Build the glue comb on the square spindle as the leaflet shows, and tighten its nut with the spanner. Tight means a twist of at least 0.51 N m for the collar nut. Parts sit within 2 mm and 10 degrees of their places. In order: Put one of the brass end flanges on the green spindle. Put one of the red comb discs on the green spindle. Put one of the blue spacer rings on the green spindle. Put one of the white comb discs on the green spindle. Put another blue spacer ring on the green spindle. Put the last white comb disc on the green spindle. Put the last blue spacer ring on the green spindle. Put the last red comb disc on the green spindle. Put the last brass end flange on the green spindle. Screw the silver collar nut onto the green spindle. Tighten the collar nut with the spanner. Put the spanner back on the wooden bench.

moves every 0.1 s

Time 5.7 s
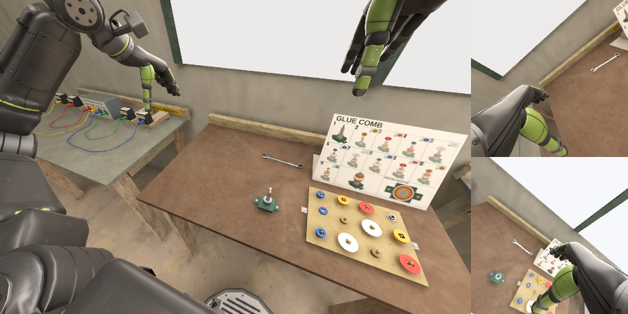C544 R547520318500600499540501592096t515488623i521606624m504606625r487607622l472604602e590494242 L448547362501600500461500408096t515512623i521394624m504394625r487393622l472396602e390546305 E522543

hold
hold
R501499498 E492501
L500499499 E469504
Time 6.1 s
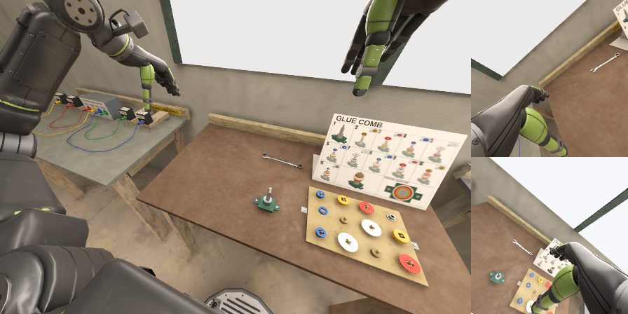C544 R547520318499600499539501592096t515488623i521606624m504606625r487607622l472604602e590494243 L447546361501600500462500408096t515512623i521394624m504394625r487393622l472396602e389545305 E522543

E440508
E421511
E423511
E447508
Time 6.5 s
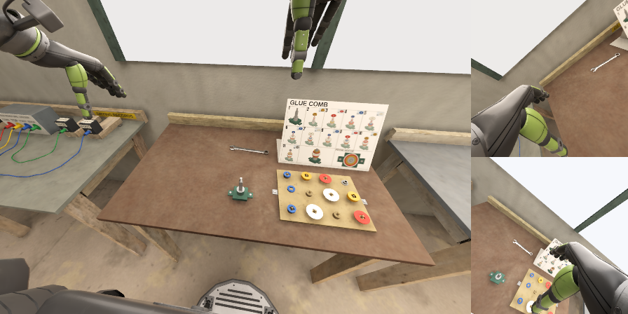C546 R520519328500600499512501599096t515488623i521606624m504606625r487607622l472604602e583493269 L412546343501600500489500401096t515512623i521394624m504394625r487393622l472396602e372545272 E506545

hold
hold
hold
hold
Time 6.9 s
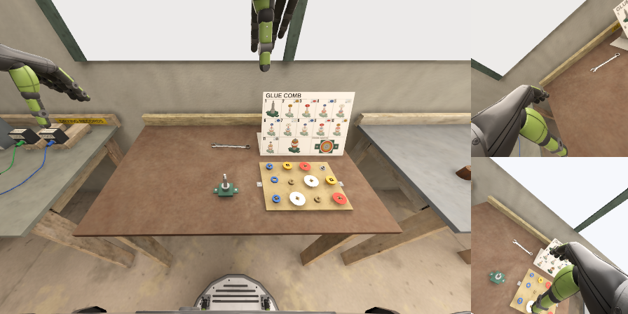C547 R510519330500600499502501600096t515488623i521606624m504606625r487607622l472604602e578492277 L402545334500600500498500400096t515512623i521394624m504394625r487393622l472396602e369544260 E500546

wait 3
Rr500499500
Ri501500500m501500500r500482501l500495503
Ri502500500r501452490l503467506
Ri502500500m502500500r502439461l507440489
